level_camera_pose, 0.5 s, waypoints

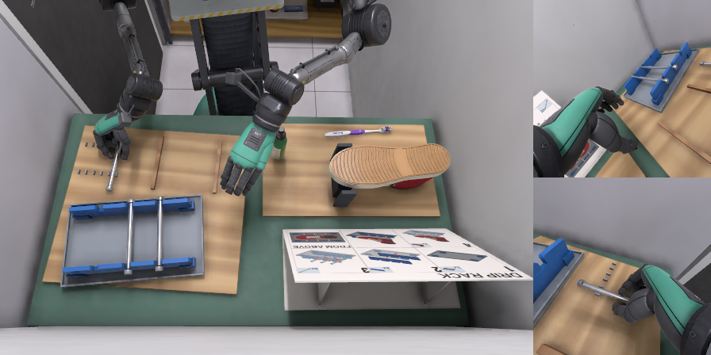R -373 886 402, -2 89 -46, -100 0 5, 11, tips 15 28 125, 15 64 126, 6 44 74, -10 40 66, -21 40 60. L -48 766 309, -20 97 -16, 43 24 87, 75, tips 15 -2 125, 21 -92 126, 4 -92 126, -12 -92 122, -27 -90 109. Base. Camera 911, 2 93 36, 100 -3 0
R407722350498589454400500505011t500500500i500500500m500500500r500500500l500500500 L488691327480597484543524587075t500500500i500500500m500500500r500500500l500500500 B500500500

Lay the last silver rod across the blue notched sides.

R407722350498589454400500505000t500509500i501497499m500500499r500500499 Ll499497499
